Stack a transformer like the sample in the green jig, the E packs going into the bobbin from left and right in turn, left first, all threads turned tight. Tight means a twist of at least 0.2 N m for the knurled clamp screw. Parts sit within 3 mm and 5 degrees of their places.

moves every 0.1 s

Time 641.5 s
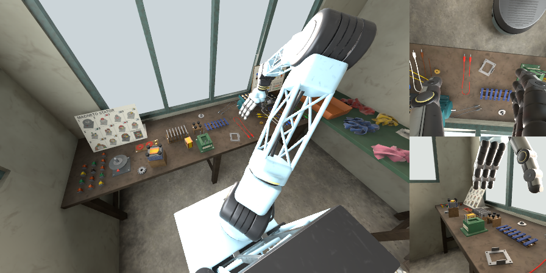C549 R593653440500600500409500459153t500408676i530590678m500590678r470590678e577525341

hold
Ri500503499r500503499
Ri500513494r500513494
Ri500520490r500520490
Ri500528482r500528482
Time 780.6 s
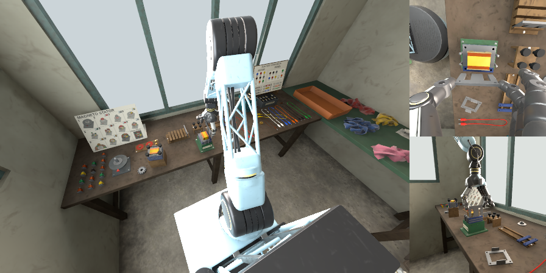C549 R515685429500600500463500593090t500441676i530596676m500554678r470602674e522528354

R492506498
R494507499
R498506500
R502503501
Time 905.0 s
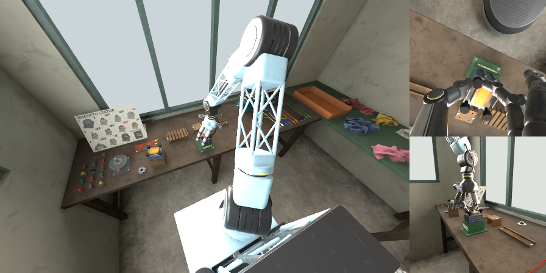C549 R516691419500600500426500433018t500478675i530604672m500519677r470604672e547529357

R500499500500536500500
R499500501500536500500
R499500503501534500500t500516494i500498501m500474489r500498501
R499500504501522500500t500505499i500501500m500491497r500501500
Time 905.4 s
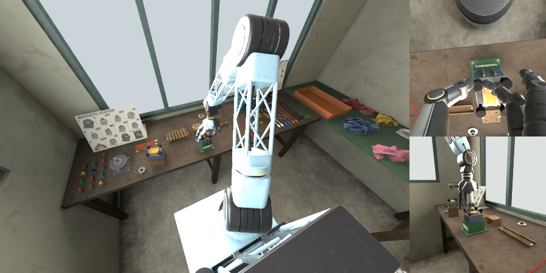C549 R517691418501600499401501484015t500481674i530597675m500519677r470597675e540528356

Rt500498500m500501500
Rt500498500i500502499r500502499
Rt500498500
Rt500498500m500499499
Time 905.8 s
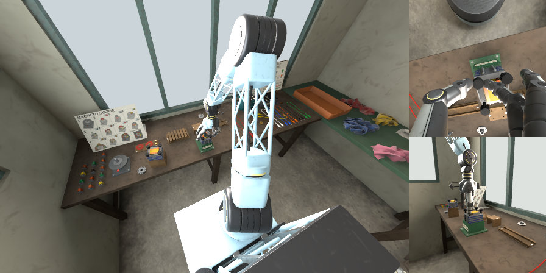C549 R516691419501600500400501491021t500478675i530598675m500522678r470598675e539528355

Rt500498500m500500499
R500500501t500498500
R500500500500497500500
R500500500500481500500
R500500500500463500500t500501500
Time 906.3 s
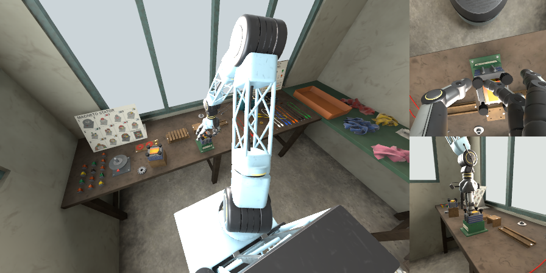C549 R516691419501600500402501480024t500475675i530599674m500522677r470599674e540528356

R500500500500454500500e520503503
R500500500499452500500
R500500500499452500500
R500500500500456501500t500498501i500526482m500501501r500526482
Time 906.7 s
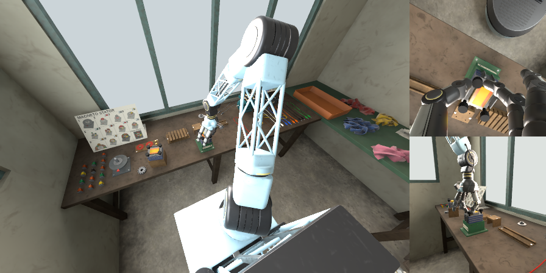C549 R517691419501600500437500422024t500476675i530599674m500522677r470599674e549530357

R500500500500472501500m500497501
hold
Rm500496500
Rt500503499i500502499m500495498r500502499
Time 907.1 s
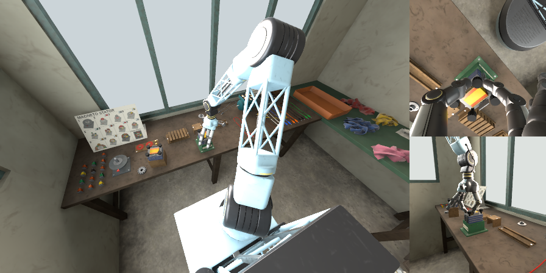C549 R516691419500600500458500409024t500474676i530624657m500521678r470624657e554531358

Rt500512496i500495504m500482493r500495504
R500500500t500517494i500493506m500475489r500493506
Rt500512496i500493506m500481492r500493506
Rt500512496i500492506m500480492r500492506
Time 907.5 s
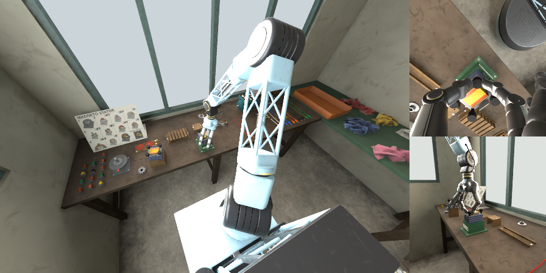C549 R516691419500600500458500409019t500477675i530619662m500519677r470619662e553531358

R500500500500502500500t500513496i500492506m500479492r500492506
R500500500500514500500i500492506m500478491r500492506
R500499500500528500500t500513495i500492505r500492505
R500500500500535500500t500515494i500492505m500475489r500492505
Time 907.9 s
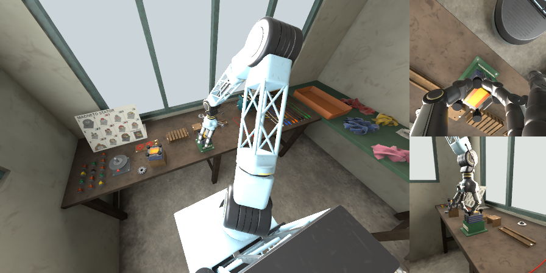C549 R516692419500600500441500419019t500477675i530610668m500519678r470610669e551530357

R499500501501536500500t500516494i500492505m500474488r500492505
R500500501500536500500t500518493i500492505m500471486r500492505
R500500500500536500500t500515494i500493504m500474488r500493504
R500500501500536500500t500517493i500496502m500470486r500496502
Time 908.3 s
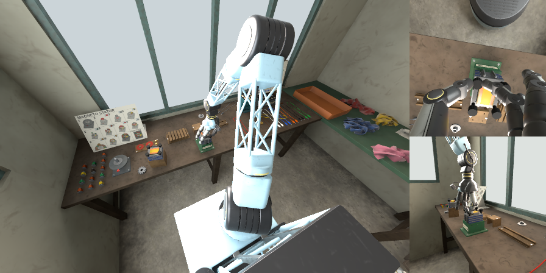C549 R516691419500600500409500460017t500478675i530601674m500519677r470600674e544529356

R499500502500534500500t500513495i500499500m500476490r500499500
R499500503501522500500t500504499i500502499m500491497r500502499
Rt500499500m500501500
Rt500499500
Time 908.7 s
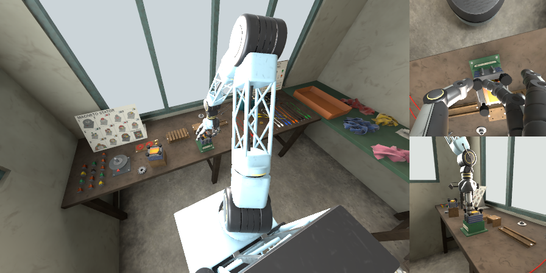C549 R516691418500600500400500491018t500478675i530601674m500519678r470601674e539528355

R500500504500500500500t500498500m500501500
hold
Rt500498500m500501499
hold
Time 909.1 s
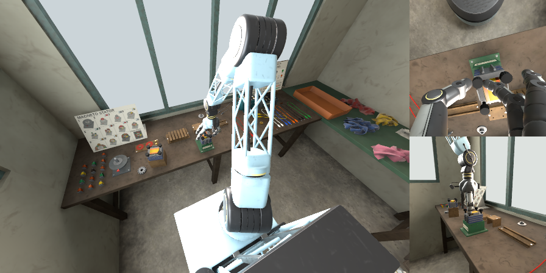C549 R516691419500600500400500491023t500476675i530601674m500522678r470601674e539528355

R501500500500496500500
R500500500500480500500
R500500499500463500500t500501500
R500500500500454500500i500503498r500503498
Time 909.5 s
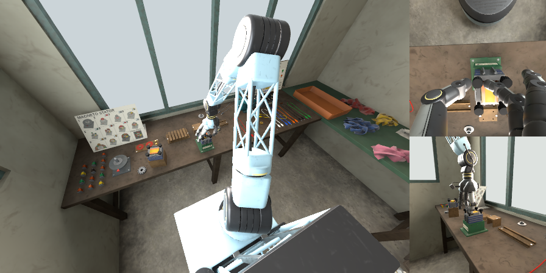C549 R516691419500600500407500464025t500475675i530601674m500522677r470601674e543529356

R500500500500453500500t500500501i500513492m500502501r500513492
R500500500500453500500i500513492r500513491e520505504
R500501500499456500500i500520485m500500501r500520485
R500500500499472500500t500503500m500496500
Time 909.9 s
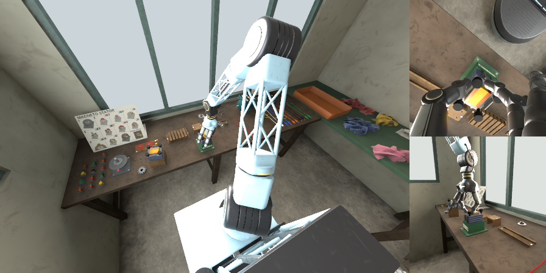C549 R516692419501600500450500413026t500475676i530615665m500524678r470614665e551531358

R500500500500490501500t500499500
Rt500499500m500495500
Rt500504499i500501500m500494498r500501500
Rt500514495i500494505m500482492r500495505
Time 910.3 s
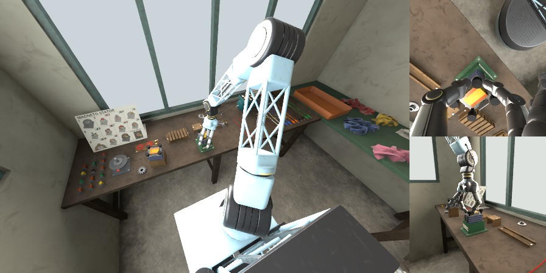C549 R516691419500600500458500409023t500474676i530624657m500520678r470624657e553531358

R500500500500500500500t500518494i500493506m500476489r500493506
Ri500490508r500493506
Rt500517494i500493505m500476489r500492506
R499499500500501500500i500495503m500474489r500492506
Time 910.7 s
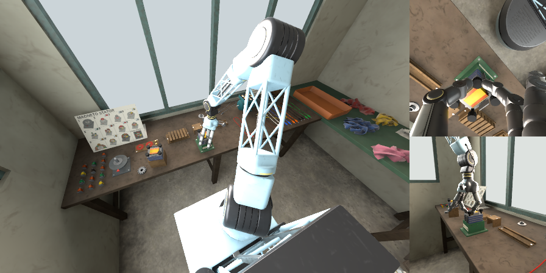C549 R516692419500600500458500409019t500477675i530611668m500519677r470617664e553531358

R499499500500505500500t500517493i500498501m500474488r500492506
R499499500500509500500t500518493i500501499m500473488r500492505
R499499500500511500500t500519493m500471487r500492505
R500499500500511500500t500522491m500468484
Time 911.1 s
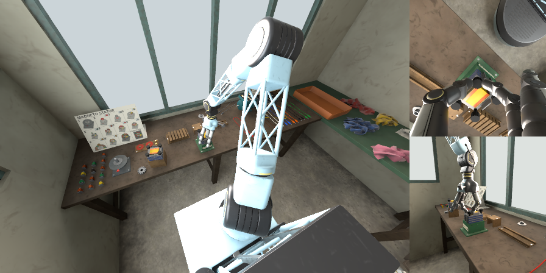C549 R516692419500600500449500414019t500477675i530603673m500519677r470607671e552531358

R500499500500511500500i500505497m500467484r500494504
R499499500500511500500r500495503
R499500500500507500500
Rr500499500
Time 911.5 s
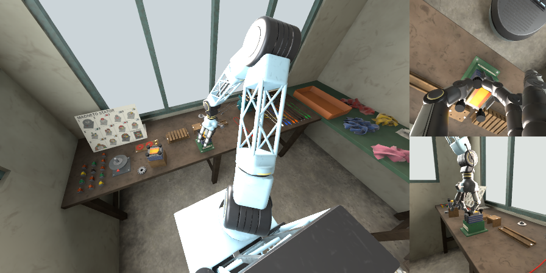C549 R516692419500600500438500421018t500478675i530607671m500519677r470601674e550530357

R500500500500501500500
Rr500499500
R500500500500501500500r500497501
R500500500500505500500
R500500500500509500500r500496501
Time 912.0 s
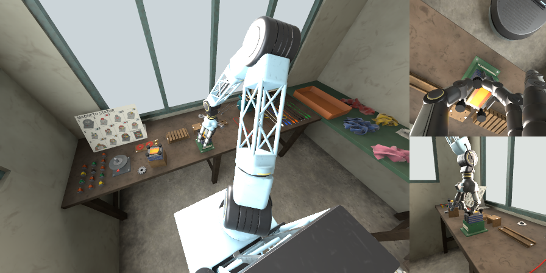C549 R516692419500600500437500422018t500478675i530608670m500519677r470598675e549530357

R500500500500512500500
R500500500500512500500
R500500500500512500500
R500500500500511500500
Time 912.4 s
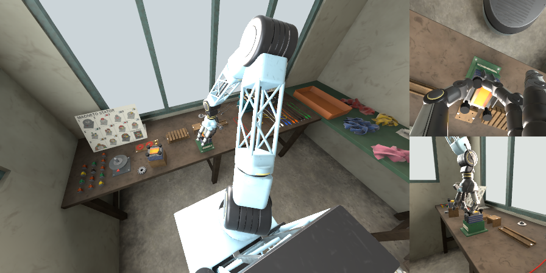C549 R516692419500600500426500433018t500478675i530608670m500519677r470595676e547529357

R500500500500507500500
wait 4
R500501500
hold
hold
Rt500511496m500483493
Rt500499500m500499500
Rm500501500
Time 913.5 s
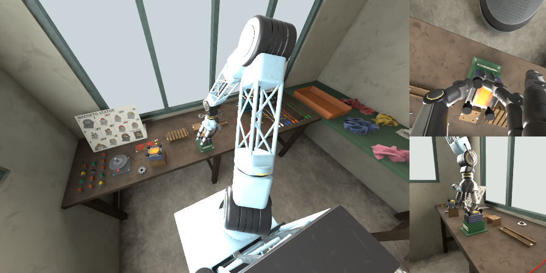C549 R516692419500600500421501438019t500477675i530608670m500519677r470595676e546529357

Rt500499500
hold
Rt500499500i500501499m500501500r500502499
Rt500497500m500503500
R500500500t500497500
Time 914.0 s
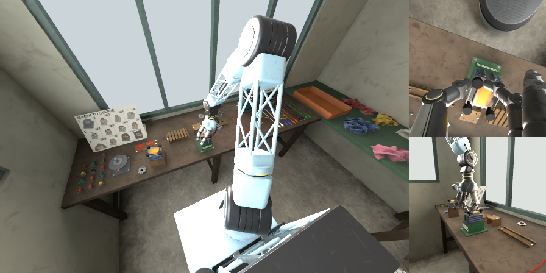C549 R516692419500600500421500439024t500475675i530606671m500522678r470596675e546529357

R500494500t500497500
R499487501500501500500t500500501i500520485r500528482
R494482504500503500500t500502500i500519485m500496499r500527483
R486482509500504500500t500500501i500518486m500500501r500523484
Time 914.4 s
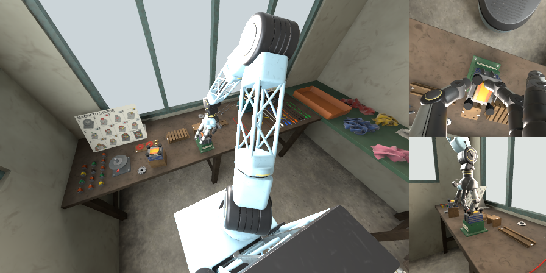C549 R515687420500600500420500441027t500473676i530616665m500523678r470616664e546527354

R473488517500507500500t500502500i500509492m500498500
R463496524500511500500t500501500i500507493m500501501
R457500528499513500500i500503497
R457501528500513500500
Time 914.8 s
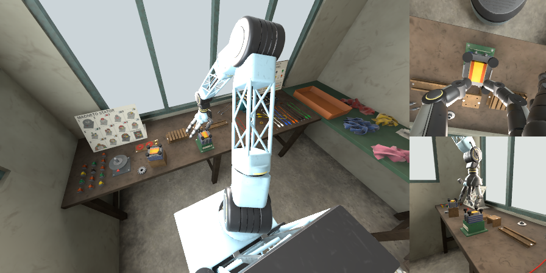C549 R502684429500600500412500453025t500474676i530624657m500523678r470624657e538531358

R463506522500511500500
R472512516501508500500
R485515510501504500500
R496514502
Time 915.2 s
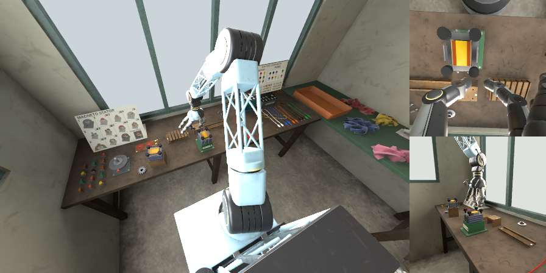C549 R489688436501600499407500464026t500474676i530625656m500523678r470625657e530537365

R505508487
R509503475
R506499470
R501500472
